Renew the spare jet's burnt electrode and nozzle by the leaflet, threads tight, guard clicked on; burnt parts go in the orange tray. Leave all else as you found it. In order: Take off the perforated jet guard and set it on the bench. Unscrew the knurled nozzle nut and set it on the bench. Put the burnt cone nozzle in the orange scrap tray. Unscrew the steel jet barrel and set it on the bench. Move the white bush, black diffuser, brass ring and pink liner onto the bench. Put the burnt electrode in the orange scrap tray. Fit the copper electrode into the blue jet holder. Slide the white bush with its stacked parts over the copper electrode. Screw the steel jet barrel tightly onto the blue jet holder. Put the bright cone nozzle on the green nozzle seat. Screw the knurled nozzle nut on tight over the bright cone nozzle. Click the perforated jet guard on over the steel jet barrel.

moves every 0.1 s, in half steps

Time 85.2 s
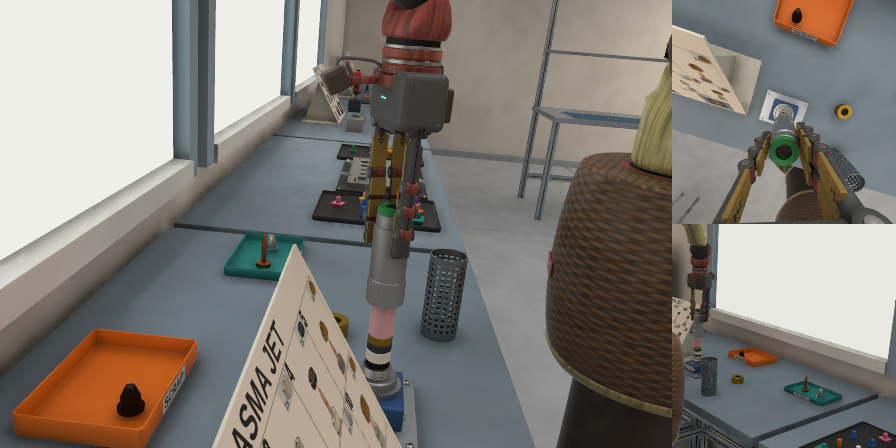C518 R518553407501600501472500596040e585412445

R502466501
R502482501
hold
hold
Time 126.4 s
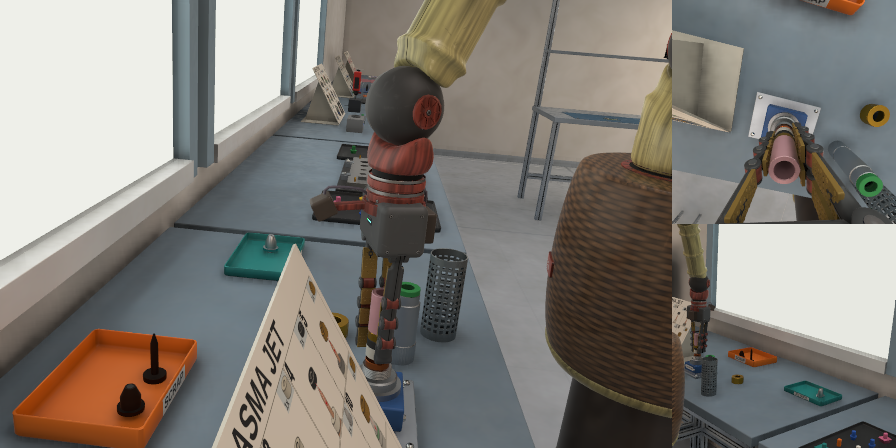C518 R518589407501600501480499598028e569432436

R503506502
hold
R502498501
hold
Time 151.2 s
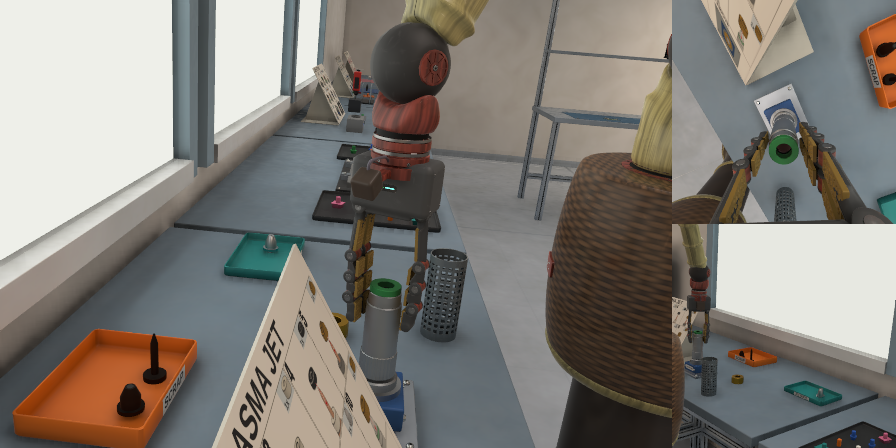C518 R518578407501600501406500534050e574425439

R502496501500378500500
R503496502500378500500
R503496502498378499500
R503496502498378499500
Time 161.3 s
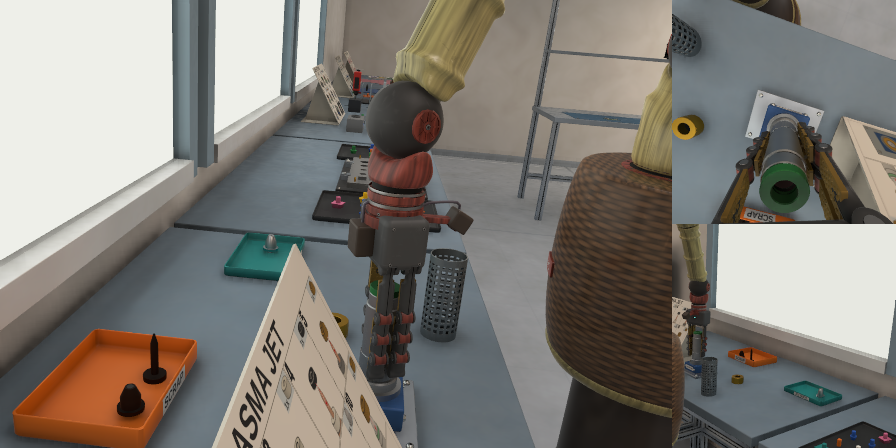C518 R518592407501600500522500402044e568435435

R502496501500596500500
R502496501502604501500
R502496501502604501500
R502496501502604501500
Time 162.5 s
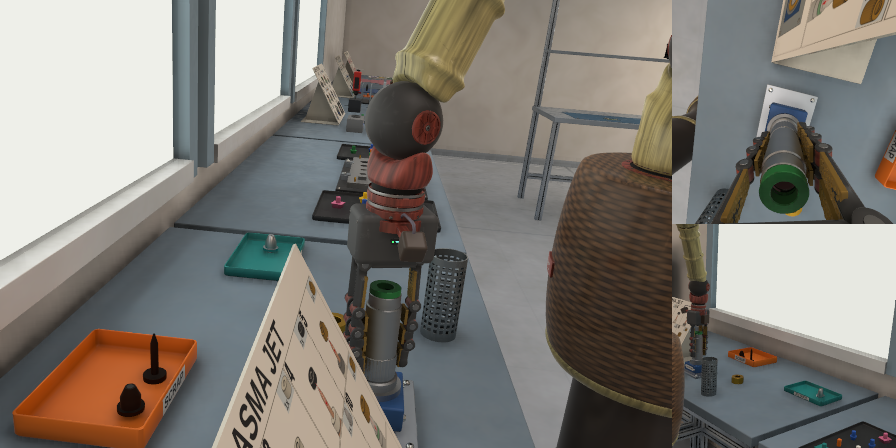C518 R518592407501600501402501482044e568435435

hold
hold
R502496501500526500500
R502496501500548500500
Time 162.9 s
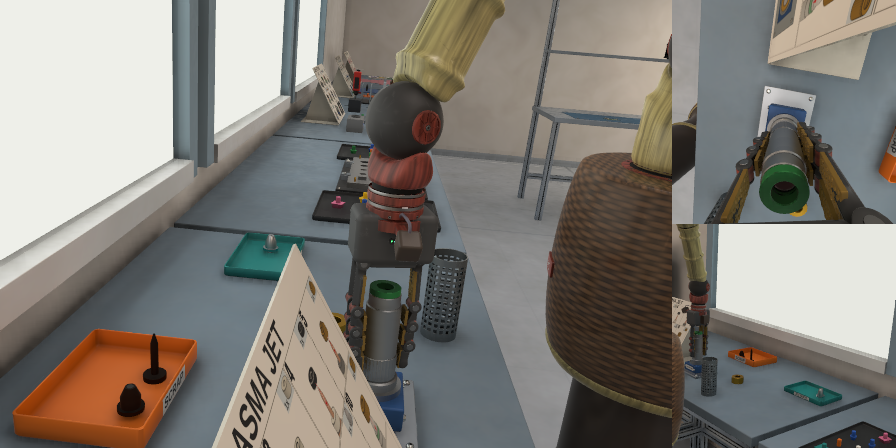C518 R518592407501600501400501491044e568435435

R502496501499558502500
R502496504500558503500
R502496501502536501500
R502496501501516498500
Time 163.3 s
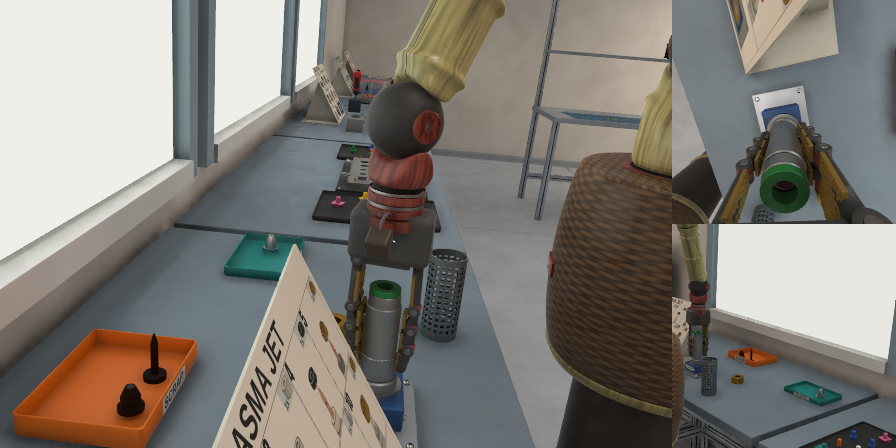C518 R518592407501600501403501525044e568435435

hold
hold
R500496503499502502510
R500496503499502502509
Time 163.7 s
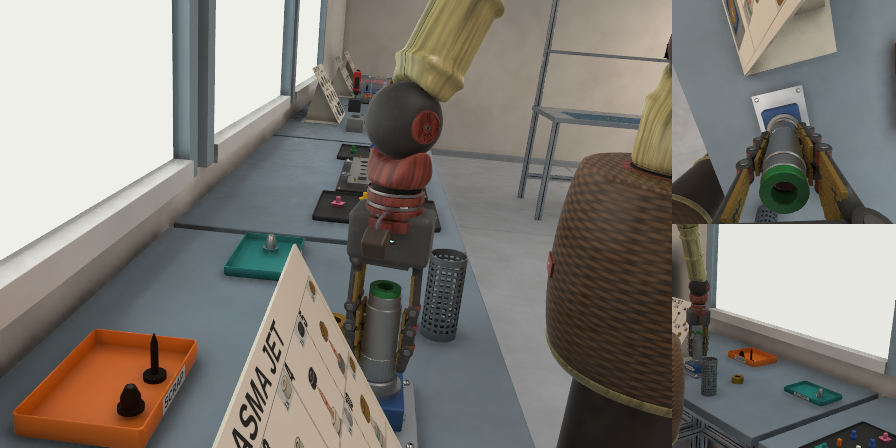C518 R518592407501600501404501527043e568435435

hold
hold
R504498501
hold
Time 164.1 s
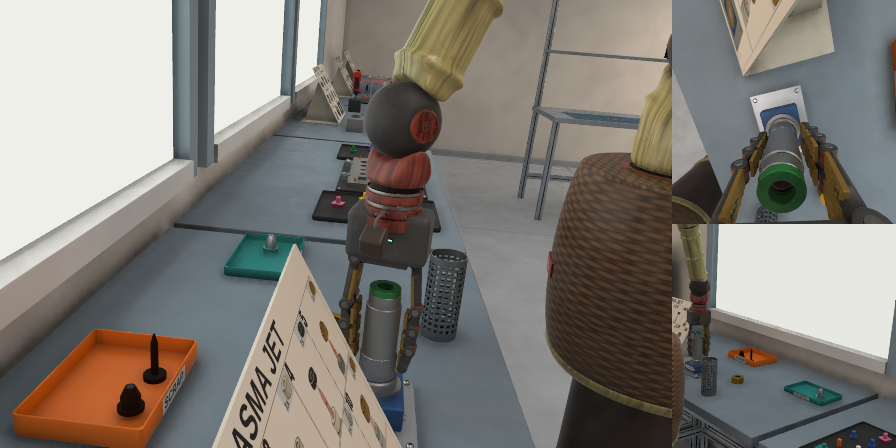C518 R518592407501600500404500527053e568435435

R504494501
R503484502
R503472502
R502448501
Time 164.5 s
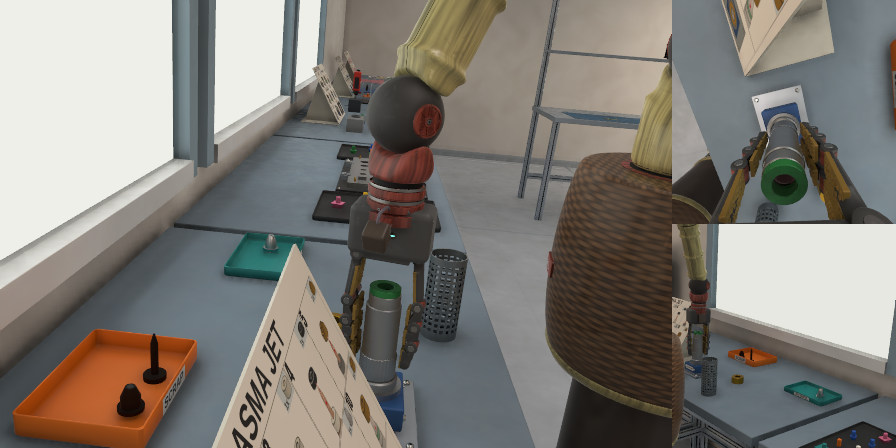C518 R518590407500600500404500527053e569433436

R502426501500498500500
R503412502
R503408502501498498500
R503406502501496498500
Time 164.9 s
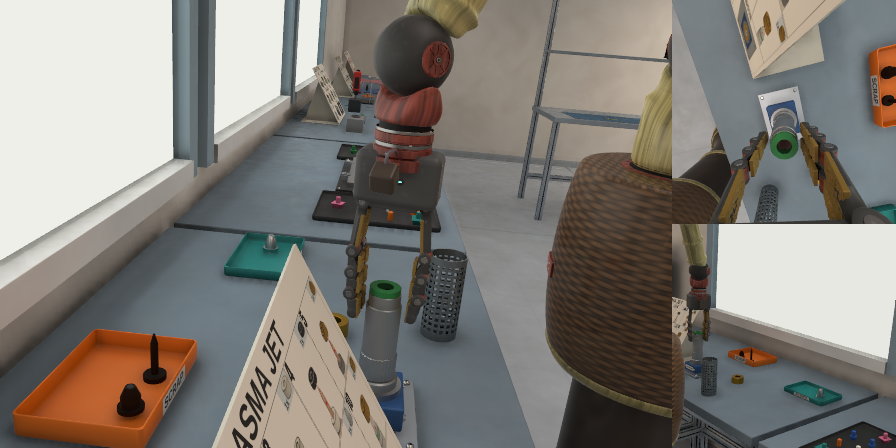C518 R518576407500600500404500526053e576422440

R499410504500494500500
R493428525500494500500
R484448553501492498500
R471468586501490498500
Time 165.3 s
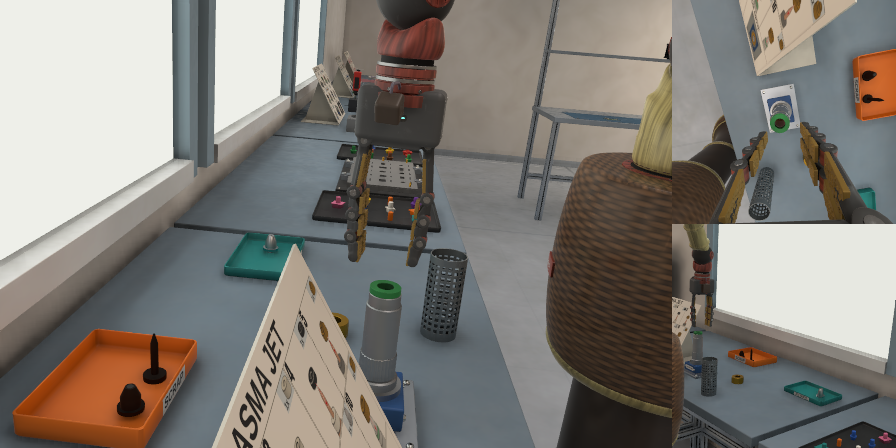C518 R516558412500600500402500522053e582414446

R466484610501490498500
R463498623500490500500
R461504626500490500500
R459512628502488501500
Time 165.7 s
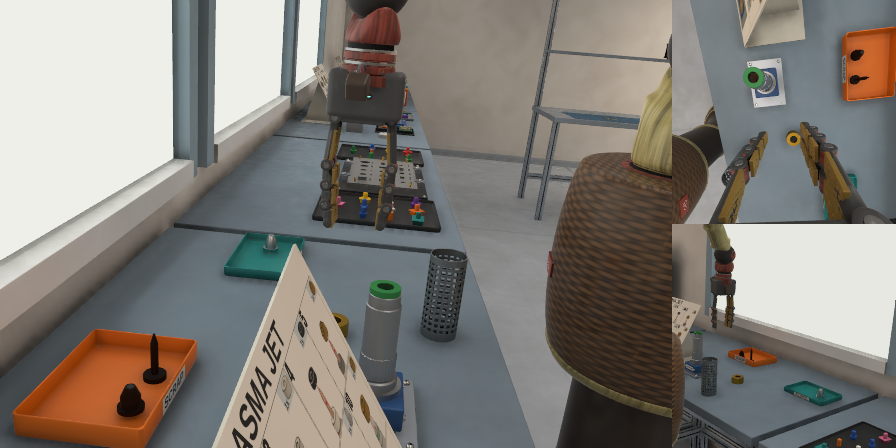C518 R508558437501600499401501514053e579413458

R459516628502488501500
R460520626503486500500
R459522625503486500500
R459524625503488502500
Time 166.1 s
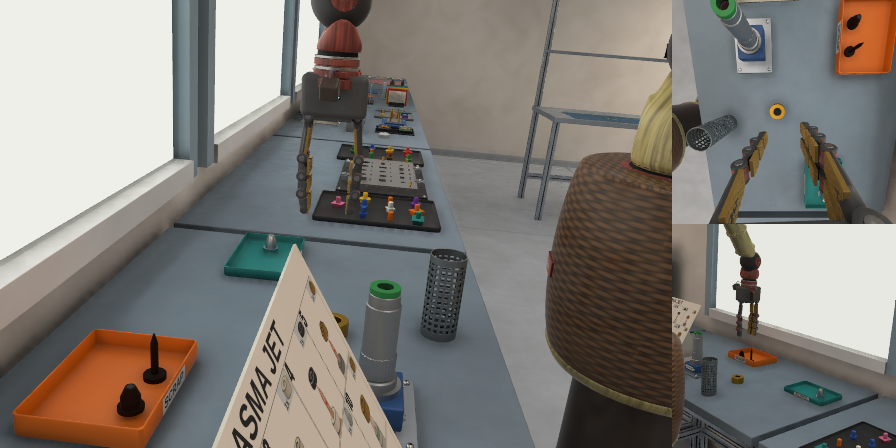C518 R499562463502600499400502505053e571417470

R460528626503488502500
R460530626502488501500
R460532623502488501500
R460534623502488501500
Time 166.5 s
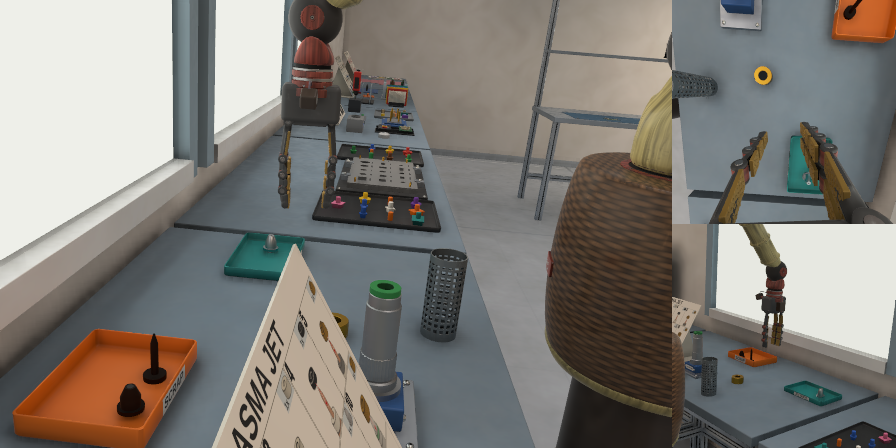C518 R490569489502600499400502496053e563424483

R461538622503488502500
R461542622503490502500
R461544619503490502500
R462546615502492501500
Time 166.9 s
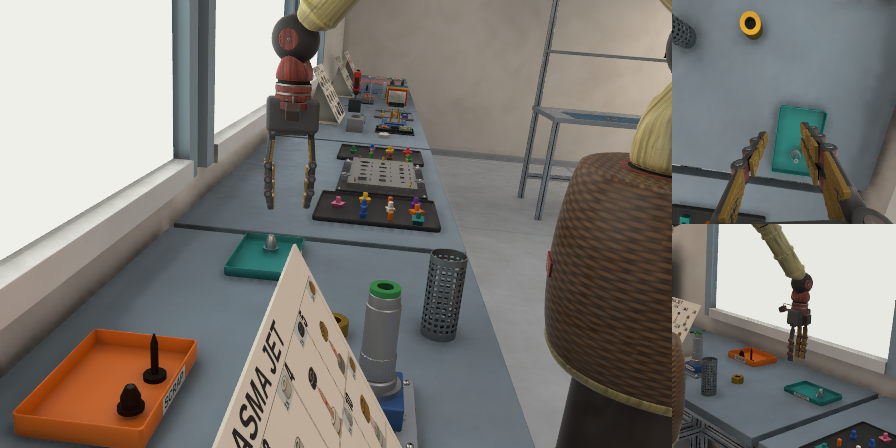C518 R482576511502600499401502489053e555436496

R465550607502494501500
R471552594502494504500
R477552576
R484548551
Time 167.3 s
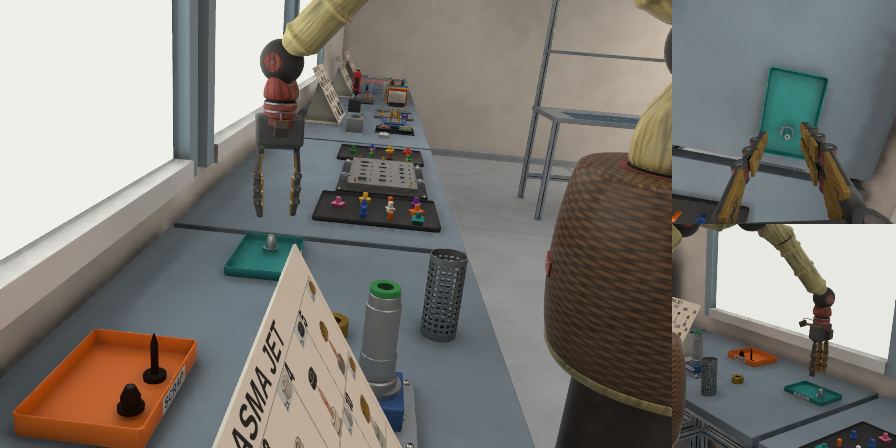C518 R474589534501600499401501484053e549450508

R490542530502498501500
R496532512
R500520503
R500508500
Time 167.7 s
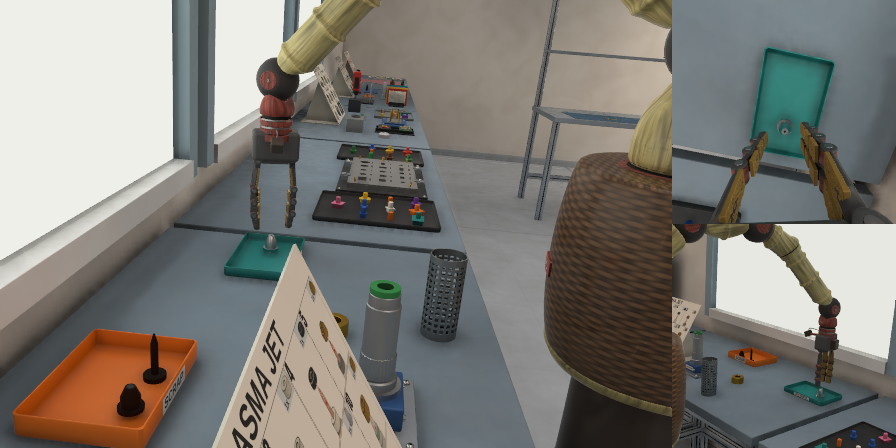C518 R473596539501600499401501483053e546457511

hold
hold
hold
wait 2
R502498497
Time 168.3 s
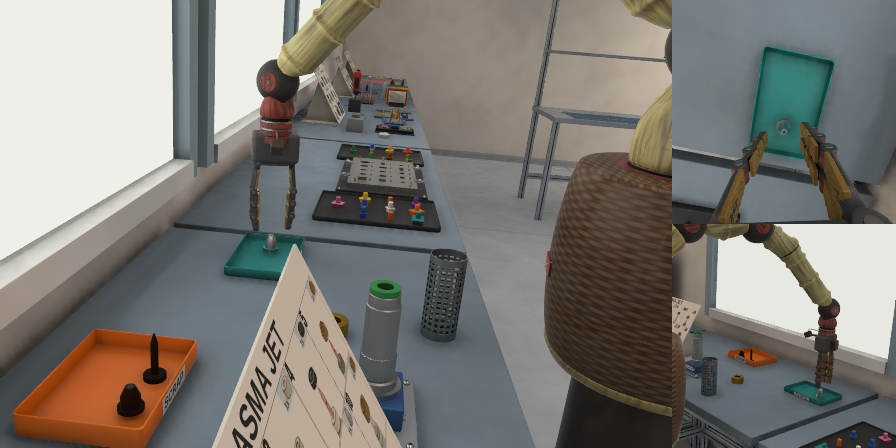C518 R472597539501600500401501483053e546457511

hold
hold
hold
R503506500500500500483
R503520500
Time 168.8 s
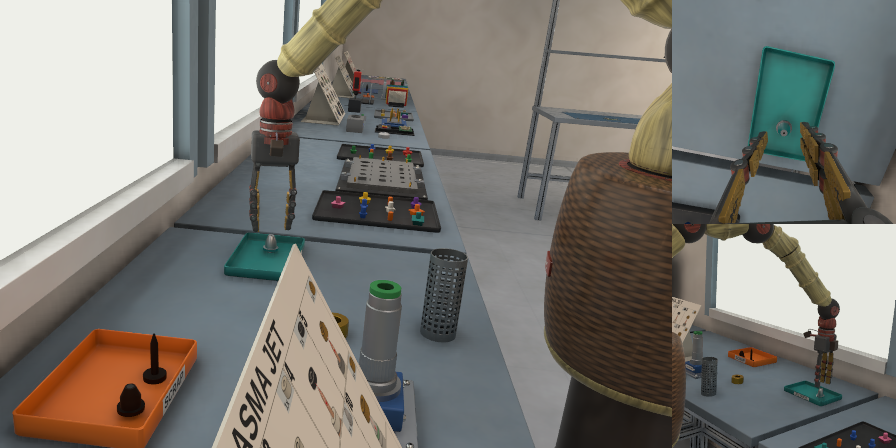C518 R472598538501600500401501483053e546458511

R503536500
R502540501
R502532501
R503518500
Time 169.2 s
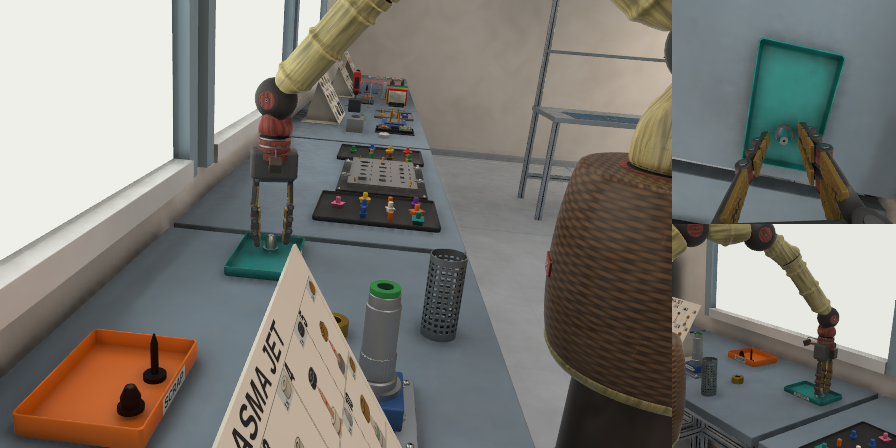C518 R472606538501600500401501483042e544464511

R504506498
hold
hold
R502496501
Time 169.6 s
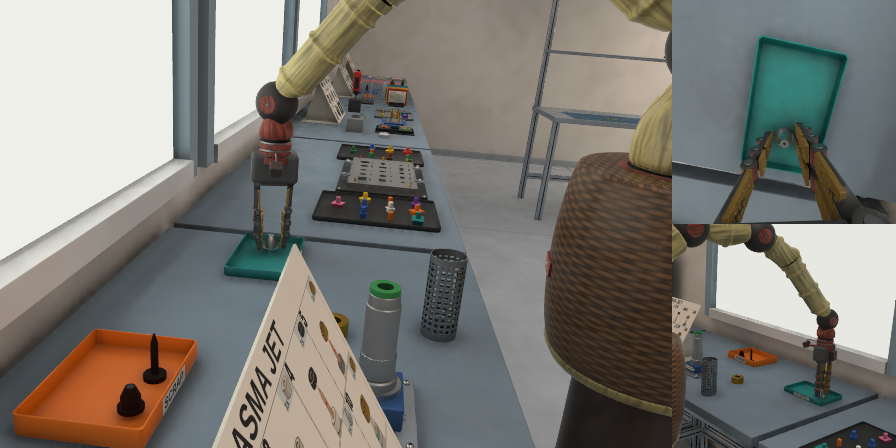C518 R473607538501600500401501483036e544464511

R502498501
hold
R503496500500500500464
hold
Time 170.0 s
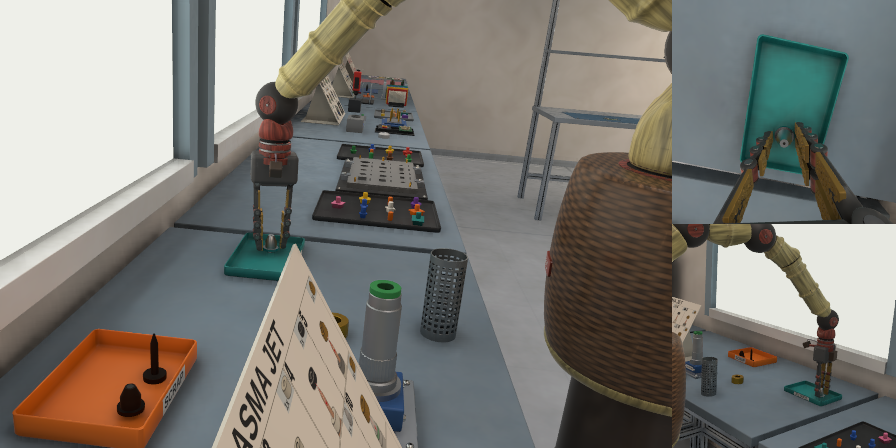C518 R473607538501600500401501483036e544465512

hold
hold
hold
hold
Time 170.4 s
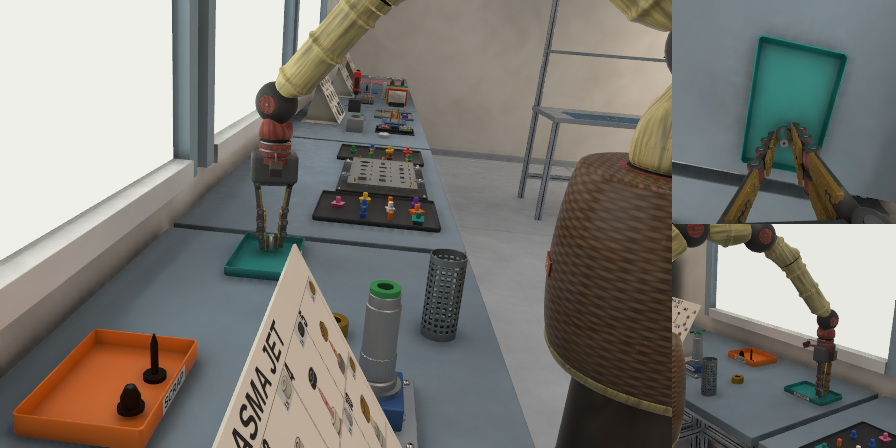C518 R473607538501600500401501483023e544465512

hold
hold
hold
R503486500
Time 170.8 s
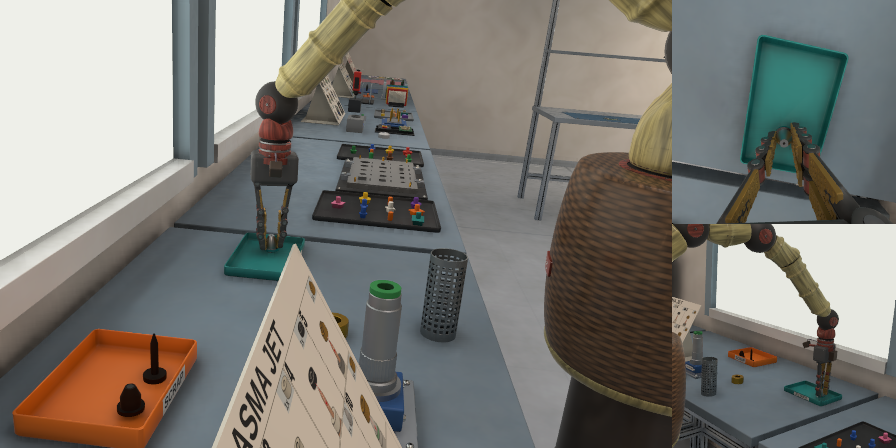C518 R473607538501600500401501483022e544465512

R503472500
R501450498
R505430491500498500500
R513420467500492500500
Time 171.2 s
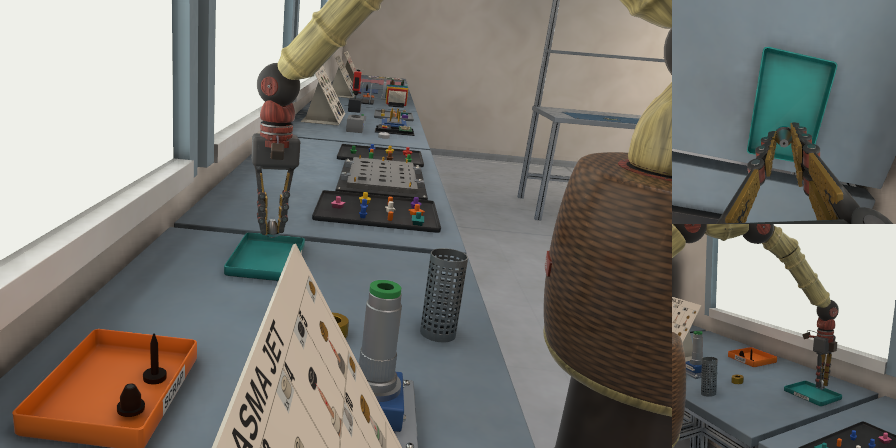C518 R473596537500600500402500482022e546457510

R525422438500486500500
R533428412500476500500
R537430397498468499500
R538438388500458497500
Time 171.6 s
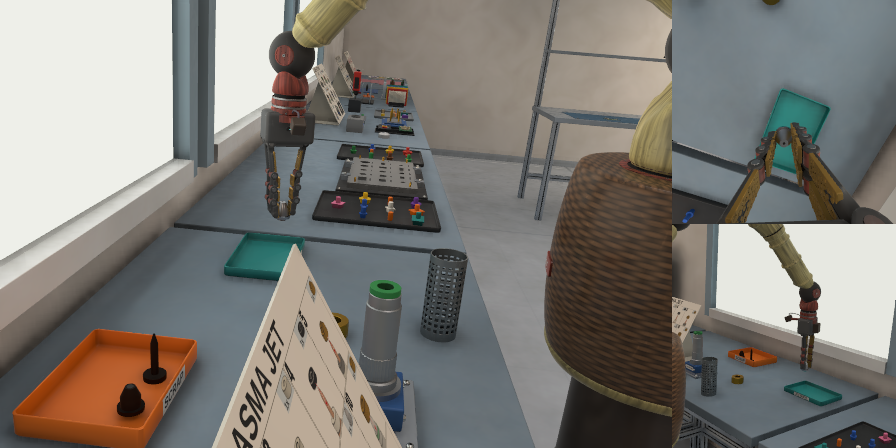C518 R480582518500600500407500464022e553441500

R540442387500452497500
R541448385498446499500
R541450385498440499500
R544454385498436496500
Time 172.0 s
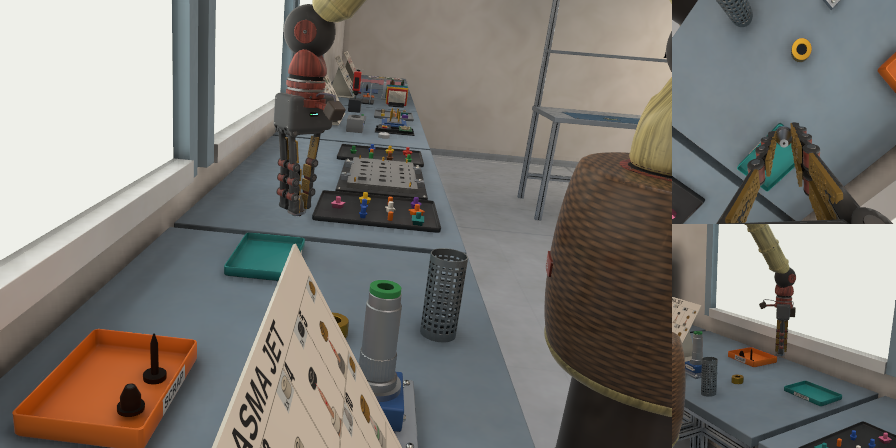C518 R488572494500600501429501429022e561428486

R544454385498432496500
R543458382498430499500
R543460382498428499500
R545462380498428499500
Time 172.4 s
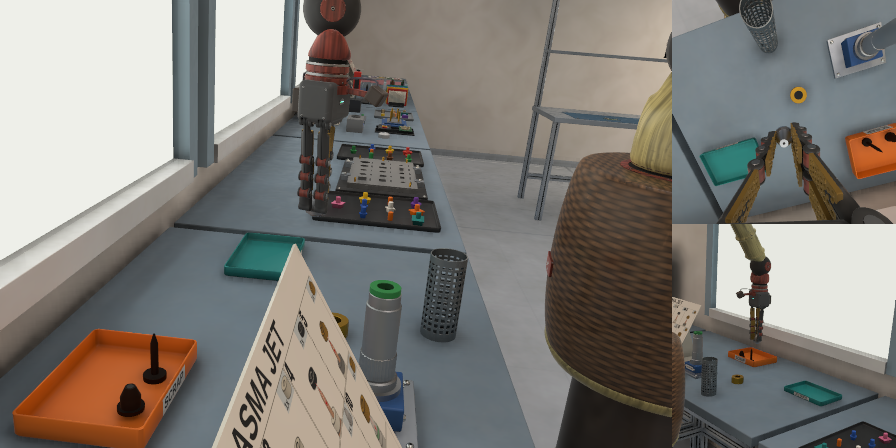C518 R497563469500600501473501404022e569419473

R545464380497428498500
R545468380497428498500
R545468380498430499500
R543472379498436499500
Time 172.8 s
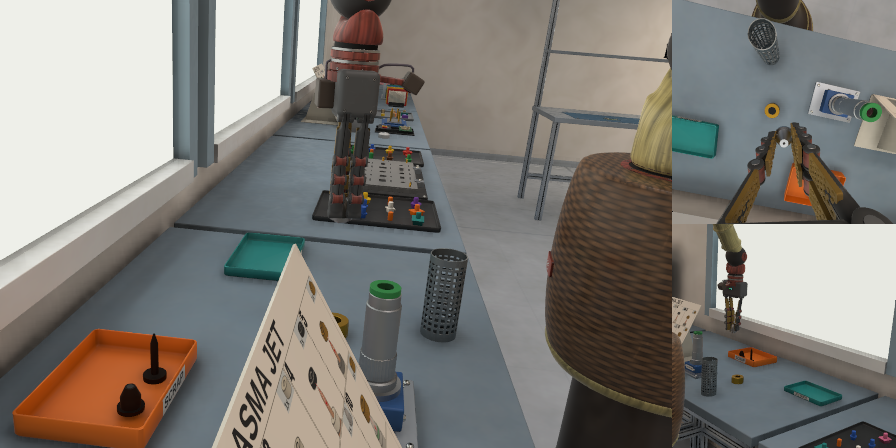C518 R506557443500600501523501403022e577413462

R544476377498440499500
R543482382498444499500
R543488389498450499500
R539498401497458498500
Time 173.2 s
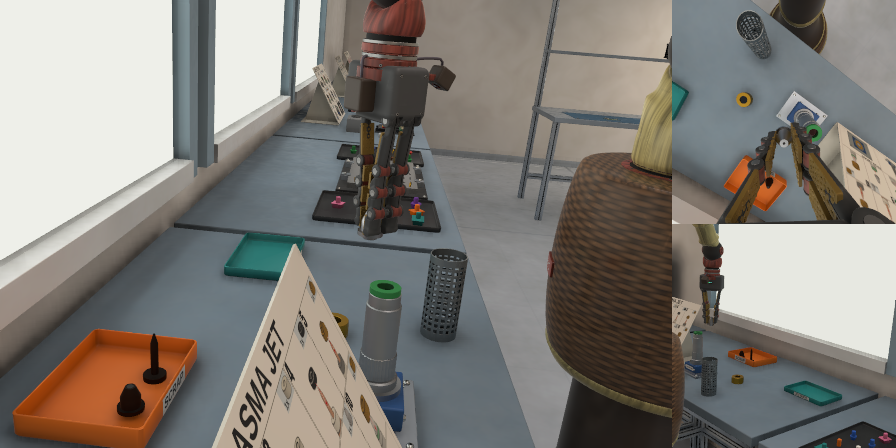C518 R514554419500600501558501418022e583411451

R532508416496464499500
R524520440497474500500
R515526461497484500500
R509524482498492499500
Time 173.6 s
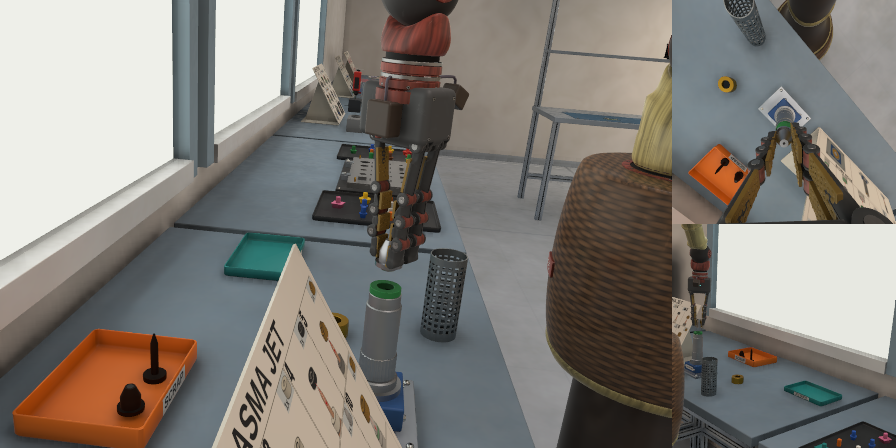C518 R518559407501600500570500429022e583414444

R504516495
hold
R502500501
hold
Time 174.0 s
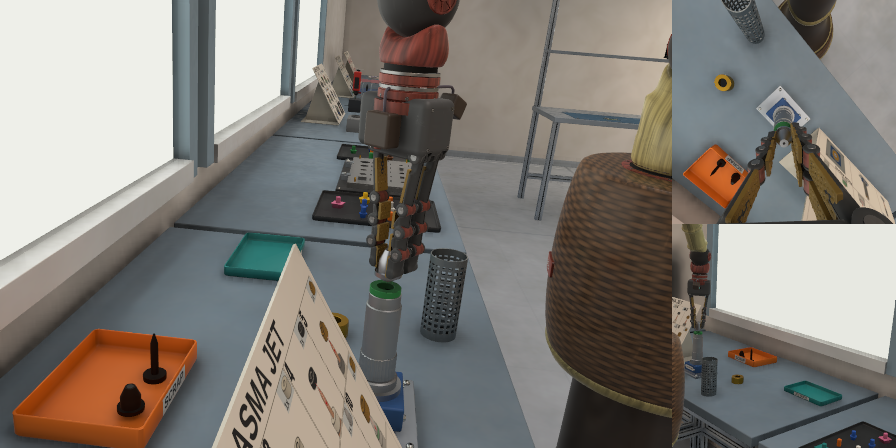C518 R518561407501600500571499429022e582416443

hold
hold
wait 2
R504494505
hold
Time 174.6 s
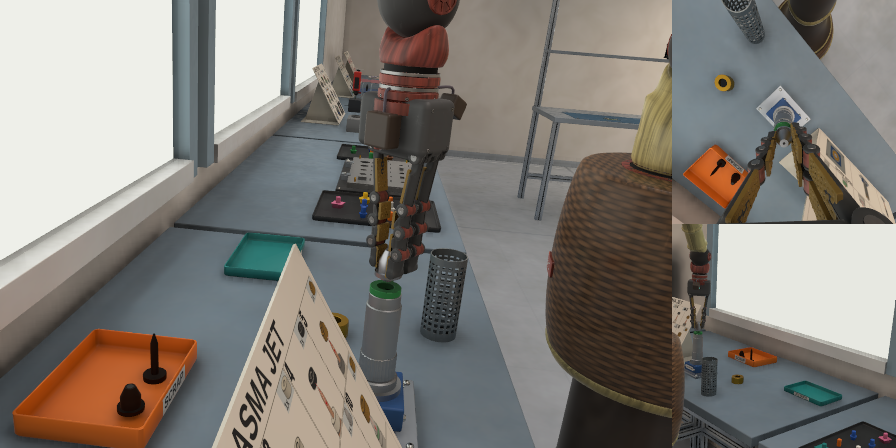C518 R518561407501600500571499429022e582416443

hold
hold
hold
R501500498
R501504498
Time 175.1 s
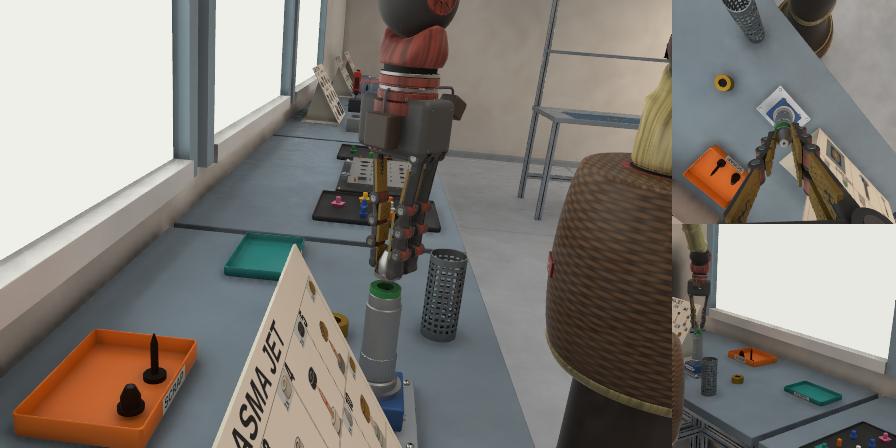C518 R518562407501600500571499429022e581416443

R503508500
R503510500
R504508501
R503504502
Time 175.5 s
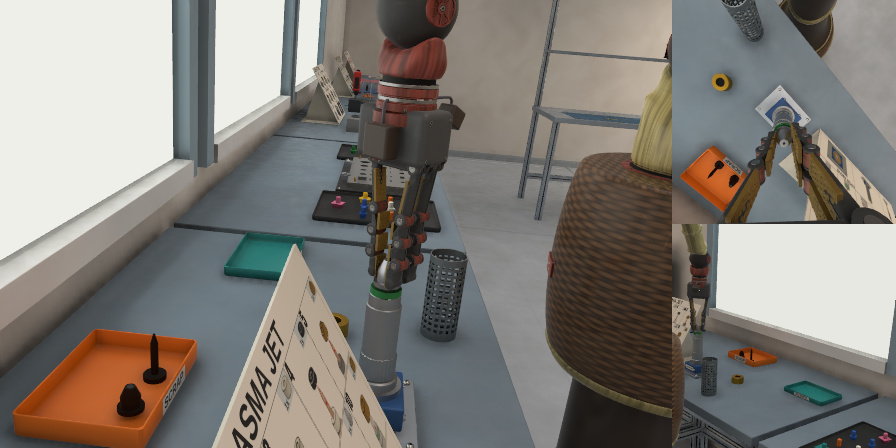C518 R518564407501600500571499429022e580417442

R503500502
R502500501
R502498501
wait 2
R503498502500498500540
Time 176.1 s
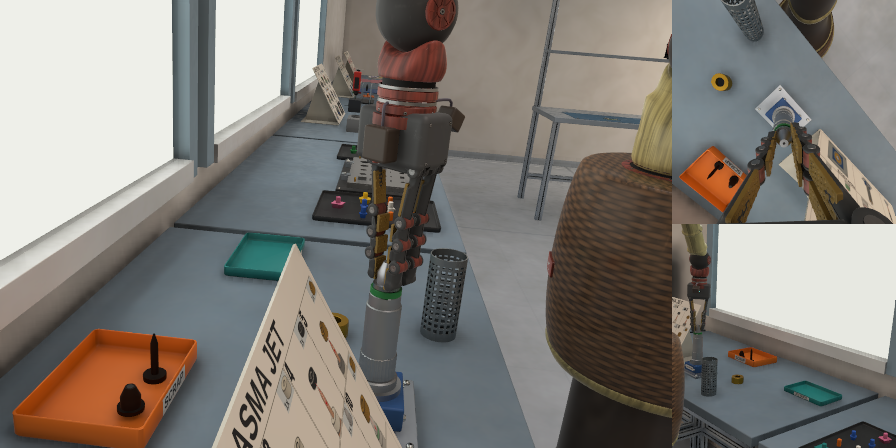C518 R518565407501600500571499429022e580418442

R503498502500498500540
R503498502500500500540
R502498501499502502540
R502496501499500502540
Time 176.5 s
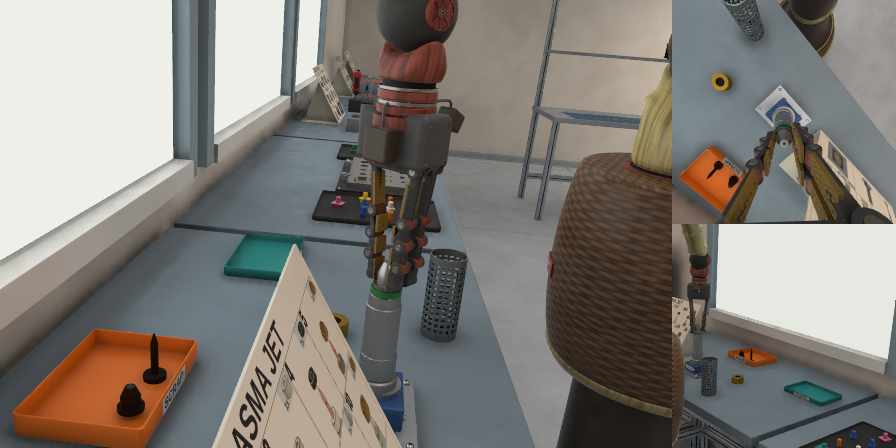C518 R518565407501600500571500429030e580418442

R504494501500500500537
hold
hold
hold
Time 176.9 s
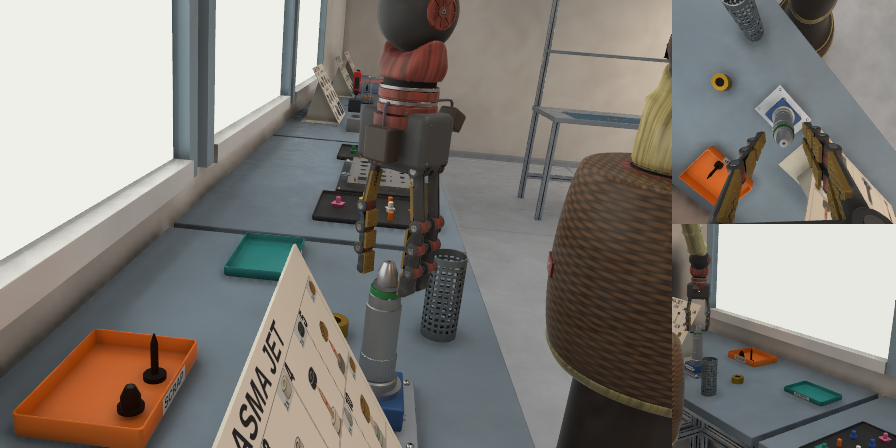C518 R518565407501600500571500429064e580417442

hold
R502490501
R502480501
R503458502500498500500
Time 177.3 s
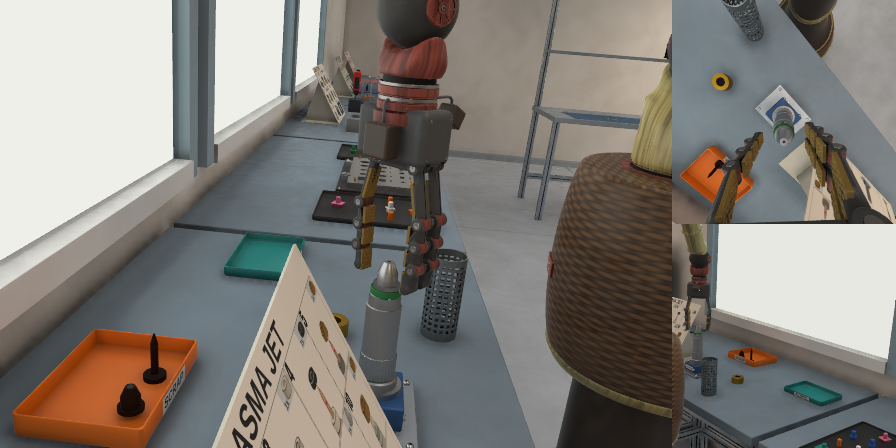C518 R518563407501600500571500429067e581417442

R504436505500494500500
R499428517500486500500
R492442539500478500500
R483470568500472500500
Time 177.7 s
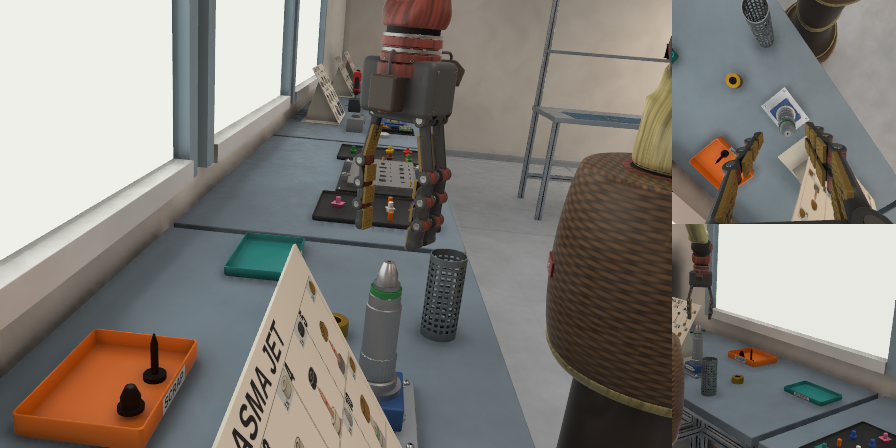C518 R518551411500600500577500437067e586410447

R478504594500466500500
R474536609500460500500
R474560612500458500500
R475578607502456501500
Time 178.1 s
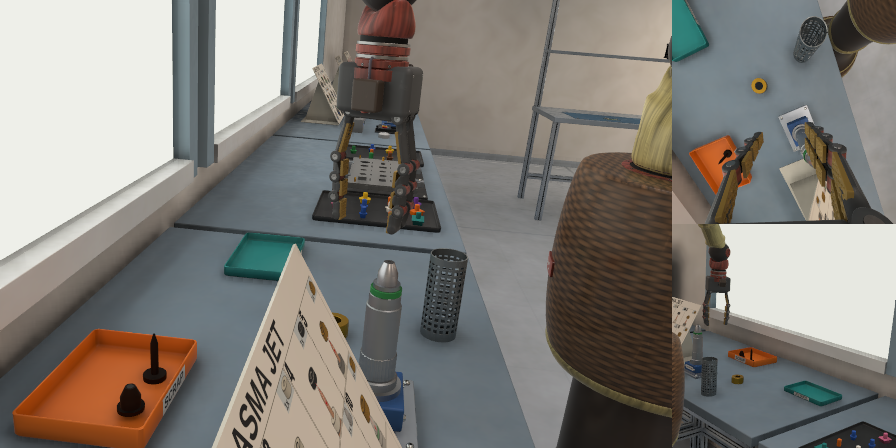C518 R512557432501600499592498460067e581412456

R477590598502454501500
R481598587502454501500
R484604576503458502500
R489602560502462504500
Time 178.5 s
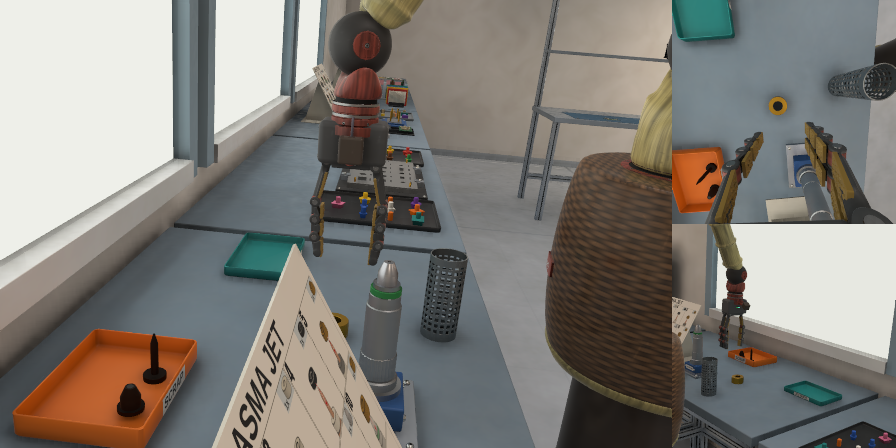C518 R507575449502600499599498489067e567424462

R493596542500466503500
R496582525500472503500
R500568513500480503500
R501548506500488503500
